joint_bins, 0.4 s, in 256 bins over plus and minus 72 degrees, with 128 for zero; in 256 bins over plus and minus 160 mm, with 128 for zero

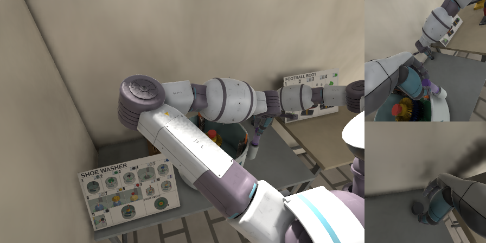R joints 113 35 -115 77 53 -68 105, 897 -295 71, 0 -1 -100, 70 -72 1, 60, tips 21 18 153, 34 98 155, 9 98 154. L joints 144 37 -110 135 66 -59 76, 543 -31 356, 0 1 -100, -86 52 0, 21, tips 21 -35 152, 34 -77 155, 8 -77 154. Torso joints 444. Base. Camera -14 474 1021, 72 -18 -67, -27 -96 -3

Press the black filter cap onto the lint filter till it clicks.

128 128 128 128 128 128 128 128 128 128 128 128 128 128 128 128 128 127 128 128 128 127 128 128 15 128 128 128 128 128 128 128 128 128 128 128 128 128
